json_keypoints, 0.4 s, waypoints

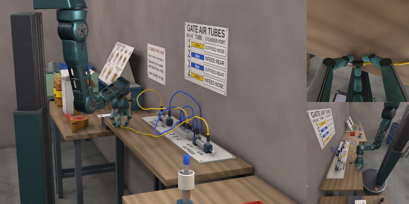R 252 330 16, -3 3 -100, 17 -98 -3, 28, tips 0 -22 153, 19 11 152, -20 11 153. Base. Camera 398 -2044 697, 1 97 -23, 100 -1 -1
{"arm": {"points": [255.7, 326.2, 135.6, 247.7, 353.5, 16.6, 256.0, 306.0, 14.9], "thumb": [0.0, -22.3, 152.7], "index": [19.2, 11.1, 152.0], "middle": [-19.8, 11.4, 152.7]}, "base": [0.0, 0.0, 0.000]}

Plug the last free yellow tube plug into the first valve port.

{"arm": {"points": [254.9, 326.3, 133.6, 247.8, 348.1, 14.4, 254.2, 311.4, 13.1], "thumb": [0.0, -15.0, 152.8], "index": [14.7, 8.3, 152.8], "middle": [-13.7, 7.8, 152.8]}}
